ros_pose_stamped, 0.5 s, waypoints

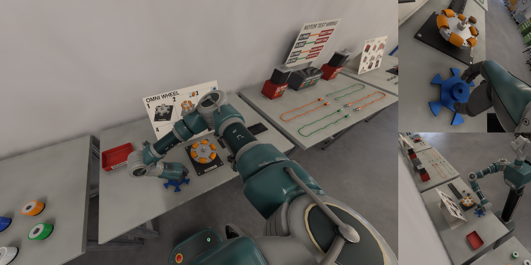R 404 -46 35, 0 0 -100, -21 -98 0, 51, tips 15 13 124, 24 80 125, 6 80 125, -10 40 66, -21 39 60. Base. Head -26 49. Camera 124 -36 651, 59 -28 -76, -43 -90 0
pose: {position: {x: 0.4037, y: -0.0460, z: 0.0353}, orientation: {x: -0.995, y: 0.103, z: -0.001, w: 0.000}}
gripper: {position: 0.0514}
thumb: {thumb_x: 0.0148, thumb_y: 0.0134, thumb_z: 0.1244}
index: {index_x: 0.0240, index_y: 0.0795, index_z: 0.1252}
middle: {middle_x: 0.0060, middle_y: 0.0800, middle_z: 0.1254}
ring: {ring_x: -0.0097, ring_y: 0.0404, ring_z: 0.0662}
little: {little_x: -0.0213, little_y: 0.0389, little_z: 0.0596}
base: {forward: 0.0000, left: 0.0000, turn_left: 0.000}
head: {pan: -0.447, tilt: 0.860}

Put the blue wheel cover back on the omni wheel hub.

pose: {position: {x: 0.4028, y: -0.0459, z: 0.0239}, orientation: {x: -0.995, y: 0.103, z: -0.001, w: 0.001}}
gripper: {position: 0.0205}
thumb: {thumb_x: 0.0160, thumb_y: 0.0364, thumb_z: 0.1207}
index: {index_x: 0.0228, index_y: 0.0654, index_z: 0.1234}
middle: {middle_x: 0.0060, middle_y: 0.0658, middle_z: 0.1223}
ring: {ring_x: -0.0097, ring_y: 0.0404, ring_z: 0.0632}
little: {little_x: -0.0203, little_y: 0.0389, little_z: 0.0566}
